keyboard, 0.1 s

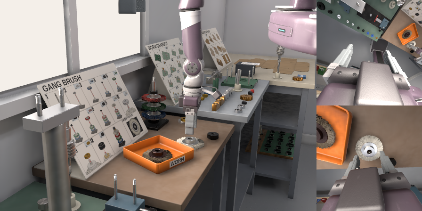R 123 431 1159, 0 100 0, 24 0 97, 62. L -44 8 625, 0 100 0, 11 0 99, 94. Base. Camera 497, 0 29 96, 100 -1 0

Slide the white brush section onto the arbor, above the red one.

R> f3
